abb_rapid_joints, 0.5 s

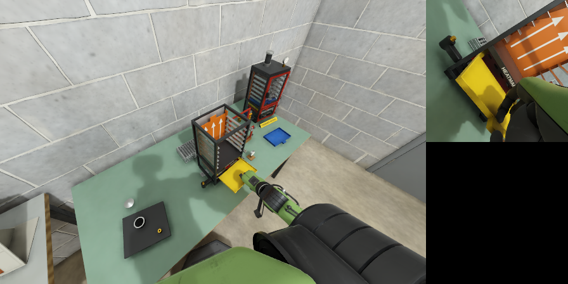R joints -34 36 124 -38 7, 359 -304 846, 30 -33 -90, 92 36 17, 5, tips 17 32 106, 20 61 109, 7 44 66, -10 38 59. Torso joints 764. Base. Head -20 49. Camera 123 -27 1516, 61 -23 -76, -35 -94 0
MoveAbsJ [-34.1,35.9,123.6,-38.0,6.8], vmax, fine, tool0;
g_MoveTo 4.8;
Set_thumb [16.9,32.4,106.5];
Set_index [19.6,60.5,109.4];
Set_middle [6.7,43.8,66.1];
Set_ring [-9.9,37.7,58.6];
Set_torso [763.5];
Set_base [0.0,0.0,0.0];
Set_head [-20.2,49.1];

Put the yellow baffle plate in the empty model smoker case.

MoveAbsJ [-33.3,34.7,122.8,-37.0,6.4], vmax, fine, tool0;
g_MoveTo 0.0;
Set_thumb [19.6,48.3,97.2];
Set_index [21.2,43.3,98.5];
Set_middle [6.6,43.9,66.0];
Set_ring [-10.0,38.1,58.2];
Set_head [-20.3,49.1];
